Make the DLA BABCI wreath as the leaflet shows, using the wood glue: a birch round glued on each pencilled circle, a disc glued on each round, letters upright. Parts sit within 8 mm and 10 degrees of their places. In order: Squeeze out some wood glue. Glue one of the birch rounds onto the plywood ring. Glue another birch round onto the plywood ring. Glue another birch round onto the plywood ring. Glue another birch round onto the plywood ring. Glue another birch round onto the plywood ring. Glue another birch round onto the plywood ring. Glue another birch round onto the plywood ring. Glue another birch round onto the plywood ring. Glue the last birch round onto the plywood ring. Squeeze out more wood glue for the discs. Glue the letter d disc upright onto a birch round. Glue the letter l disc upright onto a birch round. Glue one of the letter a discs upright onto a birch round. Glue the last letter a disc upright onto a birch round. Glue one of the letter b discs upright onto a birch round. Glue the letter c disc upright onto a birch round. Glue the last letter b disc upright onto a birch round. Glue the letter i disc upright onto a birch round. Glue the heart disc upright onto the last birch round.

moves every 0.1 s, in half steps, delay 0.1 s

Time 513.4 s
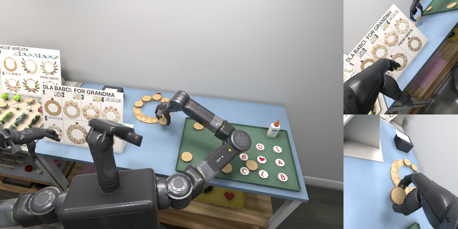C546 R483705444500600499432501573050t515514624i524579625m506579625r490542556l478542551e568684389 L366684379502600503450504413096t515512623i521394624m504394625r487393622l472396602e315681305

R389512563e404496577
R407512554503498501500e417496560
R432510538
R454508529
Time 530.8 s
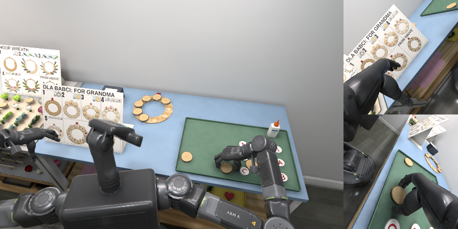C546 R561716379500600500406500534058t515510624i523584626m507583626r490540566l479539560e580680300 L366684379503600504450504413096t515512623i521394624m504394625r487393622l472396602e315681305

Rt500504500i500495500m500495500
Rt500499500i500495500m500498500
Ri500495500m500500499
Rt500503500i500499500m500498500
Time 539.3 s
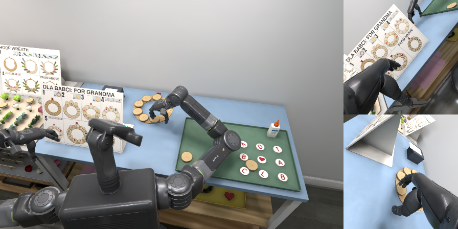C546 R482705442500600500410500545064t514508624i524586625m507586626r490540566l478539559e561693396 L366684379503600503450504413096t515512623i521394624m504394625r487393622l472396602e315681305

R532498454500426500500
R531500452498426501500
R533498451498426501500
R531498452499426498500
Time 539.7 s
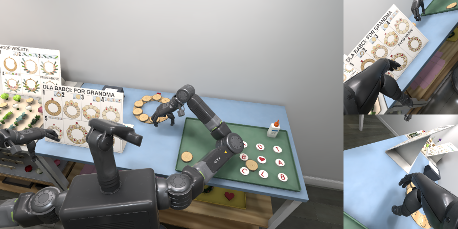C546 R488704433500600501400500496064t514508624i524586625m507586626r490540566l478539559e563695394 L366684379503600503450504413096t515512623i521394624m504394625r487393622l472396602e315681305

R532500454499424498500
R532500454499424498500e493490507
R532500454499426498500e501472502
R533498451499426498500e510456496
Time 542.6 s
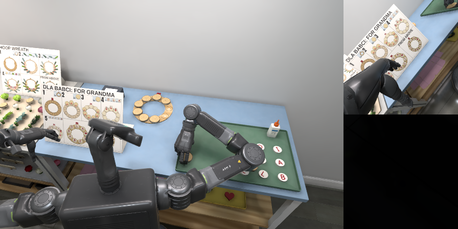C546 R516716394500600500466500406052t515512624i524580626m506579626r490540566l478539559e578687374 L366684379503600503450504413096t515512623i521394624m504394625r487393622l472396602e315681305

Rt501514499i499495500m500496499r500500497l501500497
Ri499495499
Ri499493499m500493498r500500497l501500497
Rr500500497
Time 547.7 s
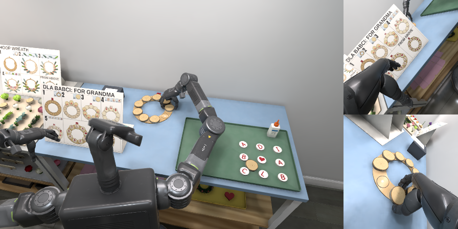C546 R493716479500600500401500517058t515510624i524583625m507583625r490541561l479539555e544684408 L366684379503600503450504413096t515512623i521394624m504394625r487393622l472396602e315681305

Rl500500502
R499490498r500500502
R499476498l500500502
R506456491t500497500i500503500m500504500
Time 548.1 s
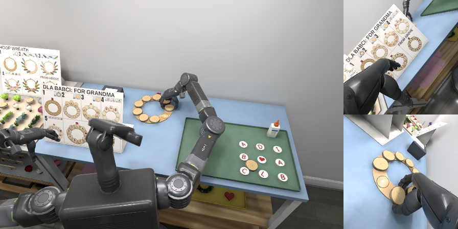C546 R493715479500600500401500517058t515510624i524583625m507583625r490541565l479539558e544684408 L366684379503600503450504413096t515512623i521394624m504394625r487393622l472396602e315681305

R519440478500504500500e520472487
R543444456500510500500e556478465
R573464428500518500500e594494436
R595488407500522500500t500499500e616512410
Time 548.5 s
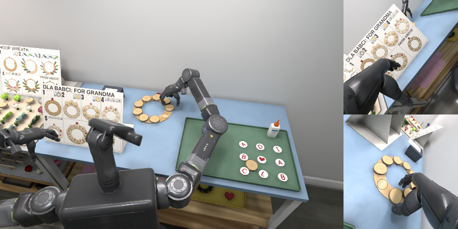C546 R496706475500600500402500519064t515508624i524586625m507586625r490541566l478539559e548680406 L366685379503600503450504413096t515512623i521394624m504394625r487393622l472396602e315681305

R605496396500524500500e616516391
R606500395498526501500e605514382
R605496393498526501500e590508377
R605500393498530501500e580508364
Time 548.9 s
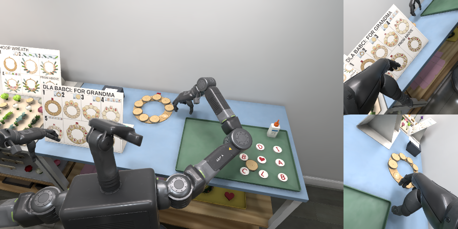C546 R516704457500600501406500535065t515507624i524586625m507587625r490541566l478539559e570682386 L366684379503600503450504413096t515512623i521394624m504394625r487393622l472396602e315681305

R605498393498538501500
R604498394498550501500
R601498398498560501500
R590498410500568500500
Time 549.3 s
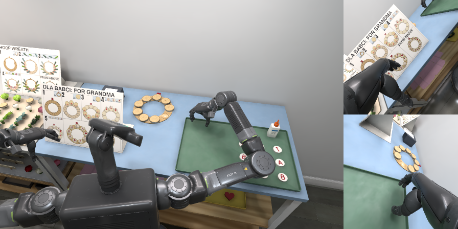C546 R536704437500600500418500557065t515507624i524586625m507587625r490541566l478539559e585683359 L366684379503600503450504413096t515512623i521394624m504394625r487393622l472396602e315681305

R575498424500572500500
R559498439500574500500e500502396
R547498451497572499500e496502419
R538498459497574499500e494502442
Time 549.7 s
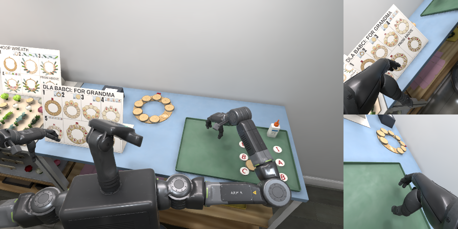C546 R552704422500600501453499588065t515507624i524586625m507587625r490541566l478539559e588683332 L366684379503600503450504413096t515512623i521394624m504394625r487393622l472396602e315681305

R532498468500574500500e494500457
R527498471500574500500
R524498475500572500500
R524498475500574500500
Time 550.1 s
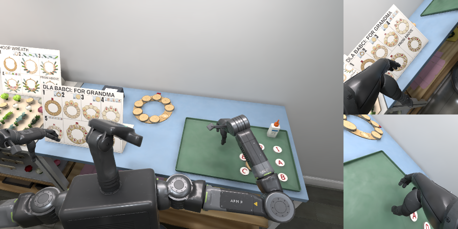C546 R559704415500600500501500600065t515507624i524586625m507587625r490541566l478539559e587683322 L366684379503600504450504413096t515512623i521394624m504394625r487393622l472396602e315681305

R524498475500574500500
R524498475500574500500
R524498475498574501500
R523500476498574501500e505498535
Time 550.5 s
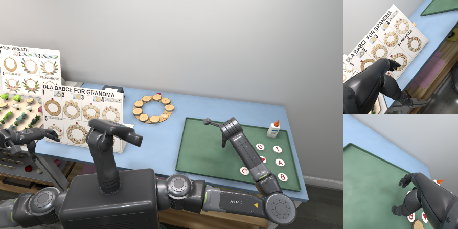C546 R564704410500600501549500587065t515507624i524586625m507587625r490541566l478539559e587681321 L366684379503600503450504413096t515512623i521394624m504394625r487393622l472396602e315681305

R523500476497574499500e507500541
R524500475499574498500e503494543
R524498475499574498500e502482537
R526498474500572500500e501470523
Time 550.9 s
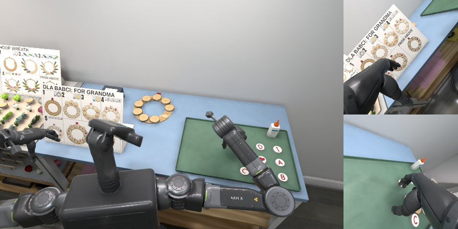C546 R570704405500600501588500548065t515507624i524586625m507587625r490541566l478539559e588679329 L366684379503600503450504413096t515512623i521394624m504394625r487393622l472396602e315681305

R527502471498568501500e496452509
R536504463498560501500e488430481
R555510444498550501500e473408439
R569512430500538500500e457398406
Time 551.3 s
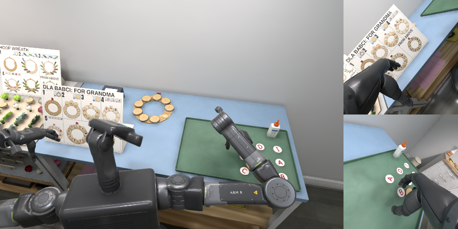C546 R575705400500600500599500510065t515507624i524586625m507587625r490541566l478539559e587671329 L366684379503600503450504413096t515512623i521394624m504394625r487393622l472396602e315681305

R570512427500524500500e451414403
R559510439
R542508457
R528506473
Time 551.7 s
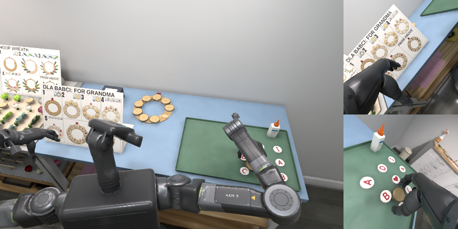C546 R588708387500600500600500492065t515507624i524586625m507587625r490541566l478539559e579655312 L366684379503600504450504413096t515512623i521394624m504394625r487393622l472396602e315681305

R513502487
hold
hold
hold
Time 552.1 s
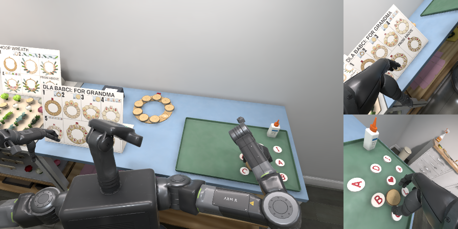C546 R591708383500600500600500492065t515507624i524586625m507587625r490541566l478539559e577654307 L366684379503600504450504413096t515512623i521394624m504394625r487393622l472396602e315681305

hold
hold
R498500504
hold
hold
R500498500
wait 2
R500506500500502500500
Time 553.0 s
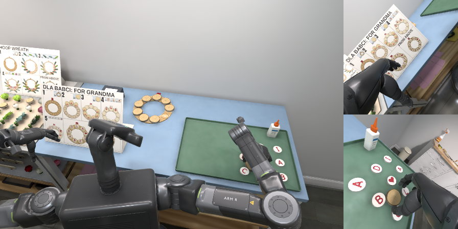C546 R591708384500600500600500492065t515507624i524586625m507587625r490541566l478539559e577655308 L366684379503600504450504413096t515512623i521394624m504394625r487393622l472396602e315681305

R499516498500506500500
R499524498500506500500
R498524501
R498522501
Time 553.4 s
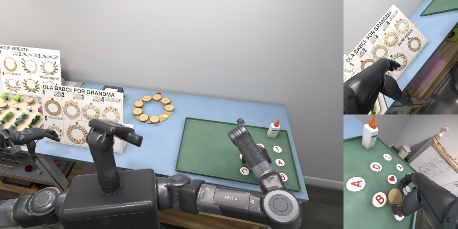C546 R591712384500600500599500489065t515507624i524586625m507587625r490541566l478539559e577655308 L366684379503600504450504413096t515512623i521394624m504394625r487393622l472396602e315681305

R498518501
R500514500
R500510500t500501500i500499500m500499500
Rt500505500i500495500m500495500
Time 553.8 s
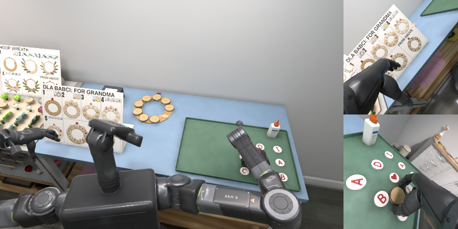C546 R591715384500600500599500489065t515507624i524586625m507587625r490541566l478539559e578655309 L366684379503600504450504413096t515512623i521394624m504394625r487393622l472396602e315681305

R500502500
Rt500505500i500495500m500495500
Rt500504500i500495500m500495500
R500498500t500504500i500495500m500495500
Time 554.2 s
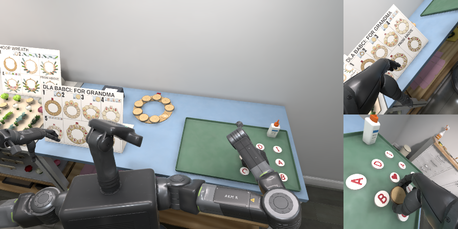C546 R591716384500600500599500489054t515512624i524581625m507581625r490541566l478539559e578655309 L366684379503600504450504413096t515512623i521394624m504394625r487393622l472396602e315681305

Rt500499500i499500500m500498500
Rt500504500i499499500
Rt501510499i499497500m500497499r500500498l500501498
Rt501513499i500495500m500496499r500500497l501500497
Rm500495499l501501497
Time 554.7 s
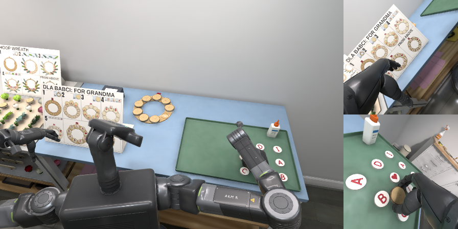C546 R591716384500600500599500489052t515513625i523579625m507579625r490541565l478539559e578655309 L366684379503600504450504413096t515512623i521394624m504394625r487393622l472396602e315681305

Rt500512499i500493499m500493499r500500497l501501498
Rr500500497l501500498
Rl500500498
Rr499500497l500500498
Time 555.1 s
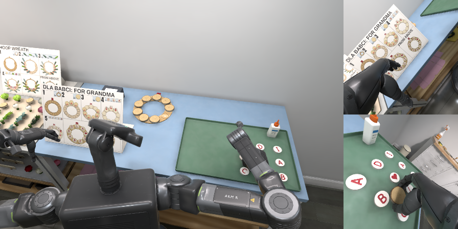C546 R591716384500600500599500489051t515513625i524578625m507579625r491540561l479540554e578655309 L366684379503600504450504413096t515512623i521394624m504394625r487393622l472396602e315681305

hold
R500494500r500501497l500501498
R500480500
R498464501500498500500
R492446505500486500500r500501498l500501499
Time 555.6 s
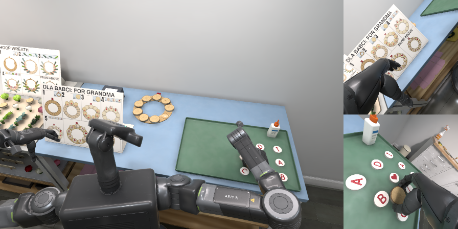C546 R591715384500600500599500489051t515513625i524578625m507579625r490541558l479541552e578655309 L366684379503600504450504413096t515512623i521394624m504394625r487393622l472396602e315681305

R484442512500470500500
R477458519500448500500
R468482525500434500500
R463496528500424500500
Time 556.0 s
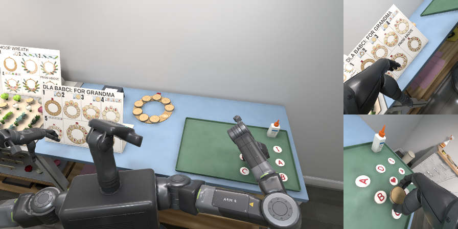C546 R589705386500600500600500507051t515513625i524578625m507579625r490542556l478542551e576654306 L366684379503600504450504413096t515512623i521394624m504394625r487393622l472396602e315681305

R463498528500422500500e495534465
R464498530500422500500
R464500530500422500500
R464498530501422502500
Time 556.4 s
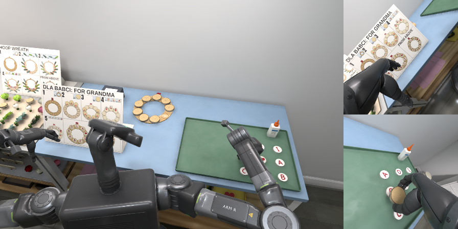C546 R582705391500600499583500555051t515513625i524578625m507579625r490542556l478542551e575660299 L366684379503600503450504413096t515512623i521394624m504394625r487393622l472396602e315681305

R463498528501422502500
R463498531503420501500
R458500534502420499500e519540514
R450500541500420500500e529540534
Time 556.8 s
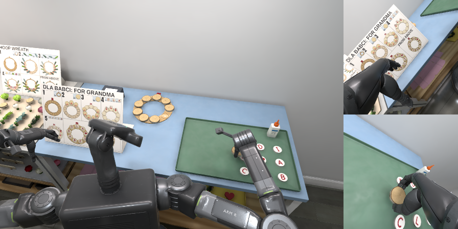C546 R574705396500600500544500590051t515513625i524578625m507579625r490542556l478542551e576666297 L366684379503600504450504413096t515512623i521394624m504394625r487393622l472396602e315681305

R439498550500422500500e535534556
R424498563500424500500e540528581
R408498575500424500500t502513499r499501500e542528608
R392500587500432500500e541530635
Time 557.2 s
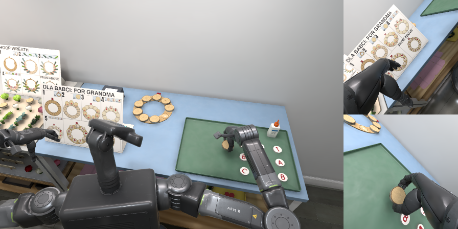C546 R560705407500600500487500599051t515513625i524578625m507579625r490542556l478542551e584674313 L366684379503600504450504413096t515512623i521394624m504394625r487393622l472396602e315681305

R382500594500444500500
R375500598500456500500
R377498597500468500500
R377498597501474502500
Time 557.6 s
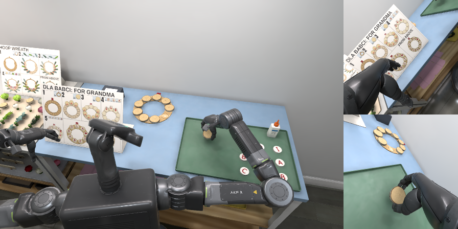C546 R541705423500600500454501589051t516513625i524578625m507578625r490543556l478542551e588679337 L366684379502600504450504413096t515512623i521394624m504394625r487393622l472396602e315681305

R377498597501478502500e457546672
R377500594503480501500
R377502594502482499500t500513498l500500499
R381508589502488499500
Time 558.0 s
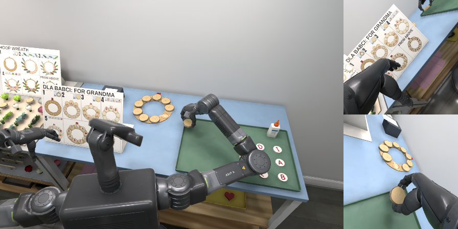C546 R516705442500600499441500580051t516513625i524578625m507578625r490543556l478542551e580688371 L366684379502600503450504413096t515512623i521394624m504394625r487393622l472396602e315681305

R390510584502492499500
R409512569503496501500
R429510557
R451508538
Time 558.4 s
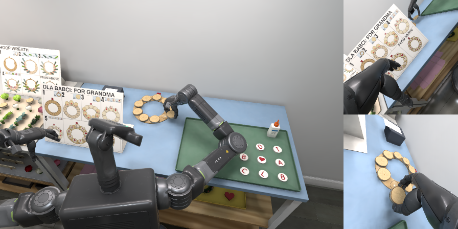C546 R494707458500600499435501576050t515513624i524579625m507579626r490543556l478542551e563692394 L366684379503600503450504413096t515512623i521394624m504394625r487393622l472396602e315681305

R468504525
R486502511
hold
hold
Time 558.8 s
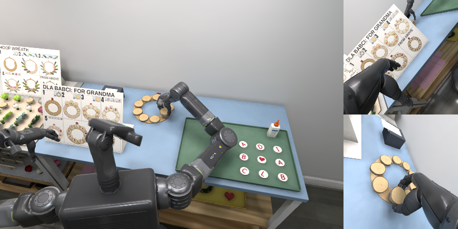C546 R487709464500600500435500576051t515513624i524579625m507579626r490543556l478542551e557692399 L366684379503600503450504413096t515512623i521394624m504394625r487393622l472396602e315681305

hold
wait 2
R502498496
hold
hold
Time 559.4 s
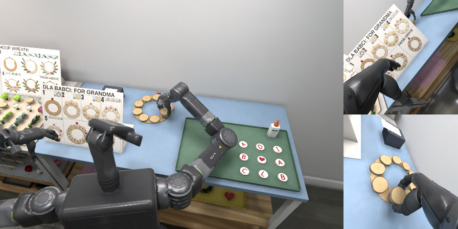C546 R487709464500600500435500576051t515513624i524578625m507579626r490543556l478542551e557693399 L366684379503600503450504413096t515512623i521394624m504394625r487393622l472396602e315681305

hold
R502508499
R502518499
R502526499
R501526497e506506494
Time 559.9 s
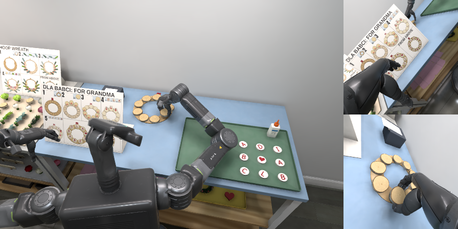C546 R487712464500600500435500576051t515513624i524578625m507579626r490543556l478542551e558694399 L366684379503600503450504413096t515512623i521394624m504394625r487393622l472396602e315681305

R501522497
R502514499t500509499i500495500m499495499
R502508499t500503500i500498500m500498500
Rt500499500i500501500m500501500
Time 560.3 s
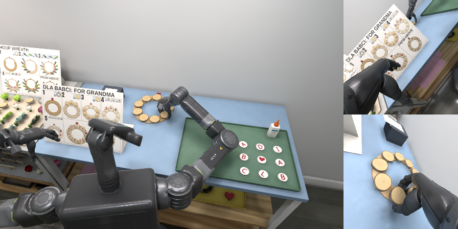C546 R487715464500600500435500576051t515513624i524579625m506579626r490543556l478542551e558695398 L366684379503600503450504413096t515512623i521394624m504394625r487393622l472396602e315681305

Rt500499500
Rt500499500i500502500m500502500
Rt500498500i500503500m500503500
Rt500498500
Rm500502500
Rt500501500r500500503l500499501
Rt500501500r500499504l501498505
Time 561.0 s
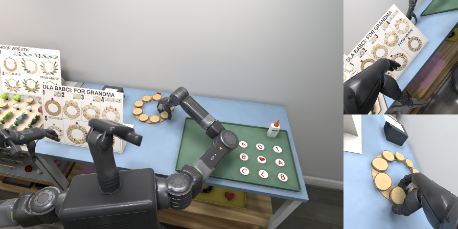C546 R487716464500600500435500576058t515510624i524582625m507583626r490543556l478542551e558695398 L366684379503600503450504413096t515512623i521394624m504394625r487393622l472396602e315681305

Rr501496505l501497505
Rr500498505l501499506
Rr500500504
Rr500501503l500501503
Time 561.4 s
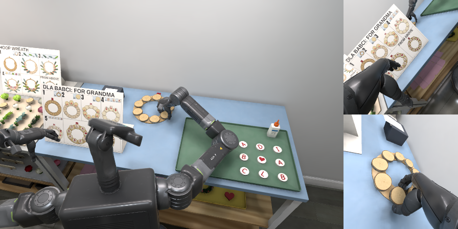C546 R487716464500600500435500576058t515510624i524582625m507583626r490540562l479539556e558695398 L366684379503600503450504413096t515512623i521394624m504394625r487393622l472396602e315681305

R501490497r500500502l500500502
R501474497r500500502
R503450498
R507428496500502500500r500500501
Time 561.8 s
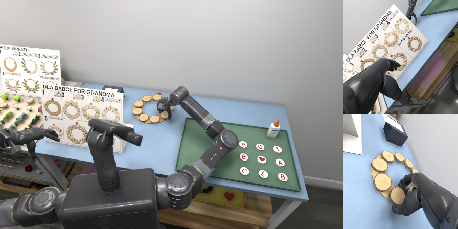C546 R487714464500600500435500576058t515510624i524582625m507583626r490541565l478539559e558694398 L366684379503600503450504413096t515512623i521394624m504394625r487393622l472396602e315681305

R525418484504512502500t500495500i499506500m500506500
R552422467507524507500t500493500i499508500m500508500
R587438447512538511500i500507500
R614456430516550514500
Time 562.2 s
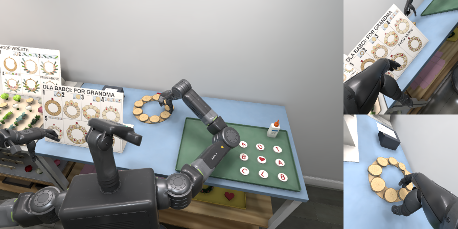C546 R493698460497600504444495583069t515505624i523589626m507589626r490540566l478539560e564689393 L366685379503600503450504413096t515512623i521394624m504394625r487393622l472396602e315681305

R630470420519558514500
R635472417520560516500t500499500
R635474417518562517500
R630474418518560517500
